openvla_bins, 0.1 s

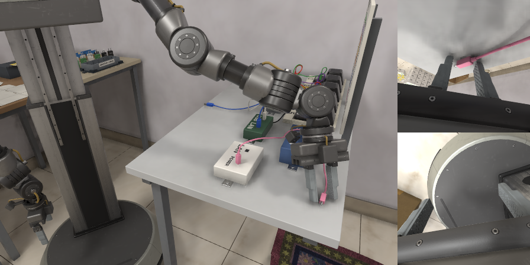R -579 367 1009, 4 88 48, -34 -44 83, 110. L 280 140 596, 11 99 1, 99 -11 11, 36. Base. Camera 1239, -4 -87 -48

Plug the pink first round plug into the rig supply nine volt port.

128 128 128 128 128 128 255 128 128 128 128 128 128 0 128 128 128
